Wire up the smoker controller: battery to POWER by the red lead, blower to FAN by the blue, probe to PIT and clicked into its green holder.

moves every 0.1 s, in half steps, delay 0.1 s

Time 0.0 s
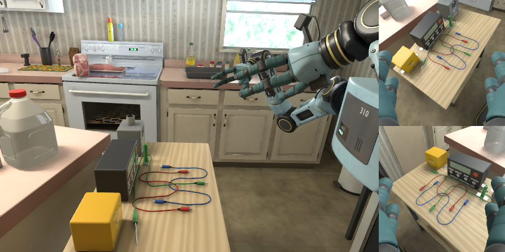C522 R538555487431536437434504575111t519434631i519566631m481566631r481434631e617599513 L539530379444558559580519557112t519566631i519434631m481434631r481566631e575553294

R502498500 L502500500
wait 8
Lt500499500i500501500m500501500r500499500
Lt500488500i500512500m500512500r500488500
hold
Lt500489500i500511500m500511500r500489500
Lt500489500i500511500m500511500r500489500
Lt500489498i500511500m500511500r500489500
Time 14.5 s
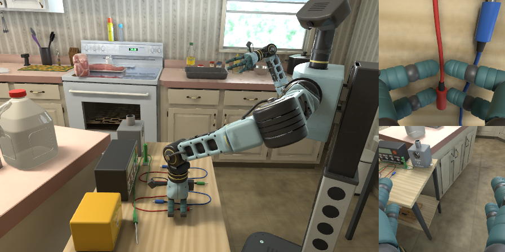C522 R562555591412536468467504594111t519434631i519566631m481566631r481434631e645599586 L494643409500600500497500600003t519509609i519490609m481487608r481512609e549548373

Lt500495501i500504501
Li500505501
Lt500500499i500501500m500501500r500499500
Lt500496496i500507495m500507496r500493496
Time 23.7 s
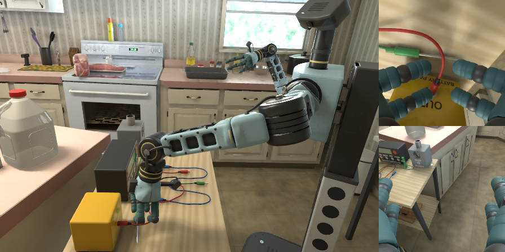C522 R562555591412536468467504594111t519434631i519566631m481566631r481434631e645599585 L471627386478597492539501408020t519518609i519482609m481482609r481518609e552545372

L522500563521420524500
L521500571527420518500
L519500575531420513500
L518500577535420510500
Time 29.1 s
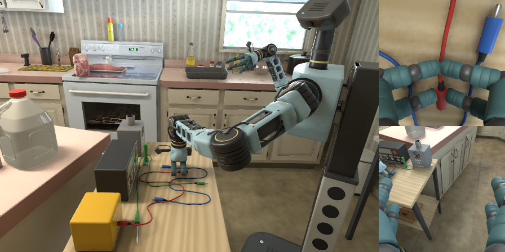C522 R562555591412536468467504594111t519434631i519566631m481566631r481434631e645599586 L493643463499600500492500600000t519505609i519492609m481488607r481511608e529576396

L503500499
L503492499
L501476498501500507500
L501462498506500517500
L501452498509500525500
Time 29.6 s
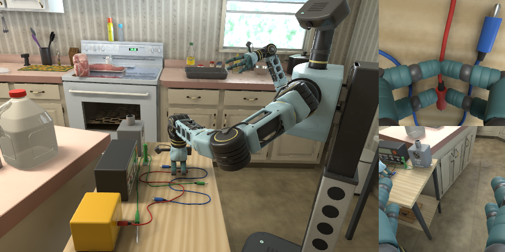C522 R561555591412536468467504594111t519434631i519566631m481566631r481434631e645599586 L493642463499600500492499600000t519505609i519493609m481489607r481511608e529576395

L502452501510500528500
L500466500509500521500
hold
hold
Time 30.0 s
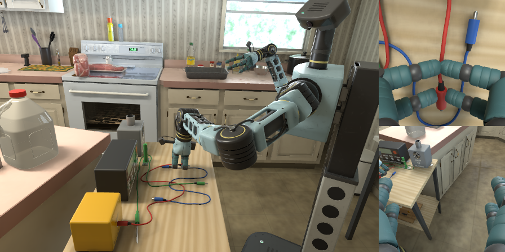C522 R562555591412536468467504594111t519434631i519566631m481566631r481434631e645599586 L493634463484598506492493599000t519505609i519493609m481489607r481510608e532571390

L503498499
L503498499
L503496499499502502500
L500480500497518503500
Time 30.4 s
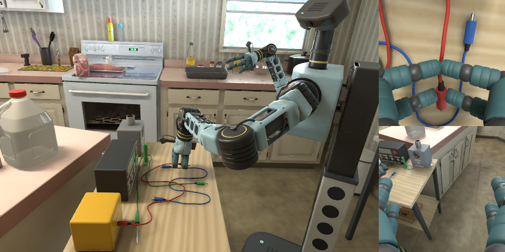C522 R562555591412536468467504594111t519434631i519566631m481566631r481434631e645599586 L493633463482598507493492599000t519505609i519493609m481489607r481510608e532571389

L498464499496538505500
L494452498492558510500
L494452493489572515500
L493462486484578517500
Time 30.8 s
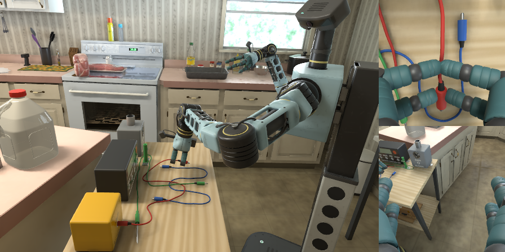C522 R562555591412536468467504594111t519434631i519566631m481566631r481434631e645599586 L492628463481598508512495599000t519505609i519493609m481489607r481510608e532569388

L490472481482580517500
L489480480479580515500
L488484482478580512500
L489488485478582511500
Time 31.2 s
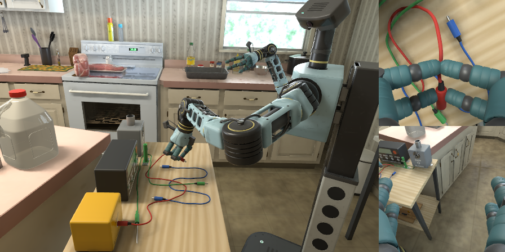C522 R562555591412536468467504594111t519434631i519566631m481566631r481434631e645599586 L490623460475596508557508582000t519505609i519493609m481489607r481510608e534565385

L490492487477582508500
L491494490477582508500
L490496492477580508500
L488498493477580508500
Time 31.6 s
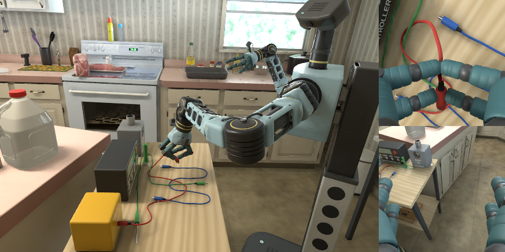C522 R562555591412536468467504594111t519434631i519566631m481566631r481434631e645599586 L488621458474596508588521543000t519505609i519493609m481489607r481510608e535564384

L487500495477582508500
L487502499477582508500
L487504501477582508500
L485506505478582506500e493502508
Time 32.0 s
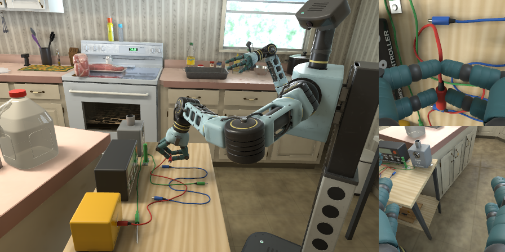C522 R562555591412536468467504594111t519434631i519566631m481566631r481434631e645599586 L485621457473596508596528492000t519505609i519493609m481489607r481510608e535564384

L484510508480582507500e488500513
L482510512481582505500
L479512513483582504500
L478512517487584499500
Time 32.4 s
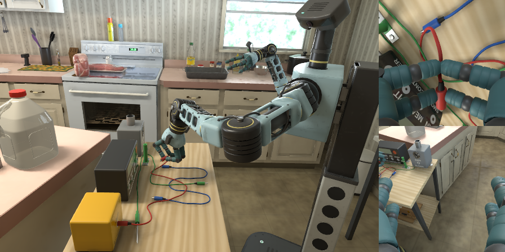C522 R562555591412536468468504594111t519434631i519566631m481566631r481434631e645599585 L482623459474596509578527444000t519505609i519493609m481489607r481510608e533564386

L477514519491584496500
L472516521495584491500
L468520519497582490500
L466526519502576490500
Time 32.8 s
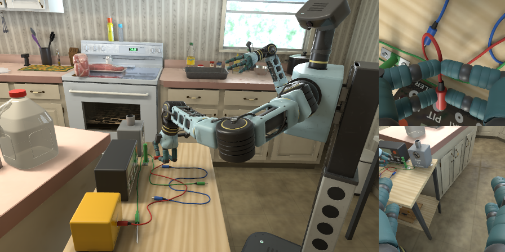C522 R562555591412536468468504594111t519434631i519566631m481566631r481434631e645599586 L478626462482597514541521411000t519505609i519493609m481489607r481511608e530567390

L466530514503564493500
L467536508502542494500
L468540504501522498500
L480530502
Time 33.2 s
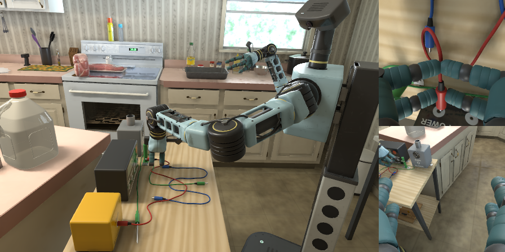C522 R562555591412536468468504595111t519434631i519566631m481566631r481434631e645599586 L472631465495598520504520402000t519505609i519493609m481489607r481511608e526571398

hold
hold
hold
hold
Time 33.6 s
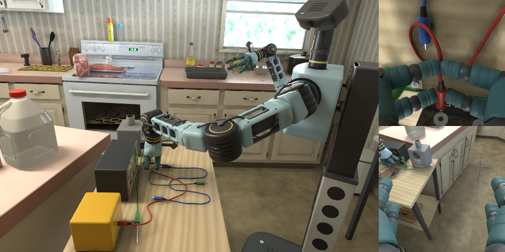C522 R562555591412536468468504594111t519434631i519566631m481566631r481434631e645599586 L469635465496598520500520402000t519505609i519493609m481489607r481511608e525572400

hold
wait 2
L494498500
L487498501
L482498501
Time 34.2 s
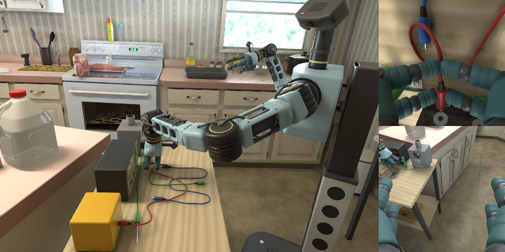C522 R562555591412536468467504594111t519434631i519566631m481566631r481434631e645599586 L469635465496598520500520402000t519505609i519493609m481489607r481511608e525572400

L482498501
L485498500
L487498499
L487498499
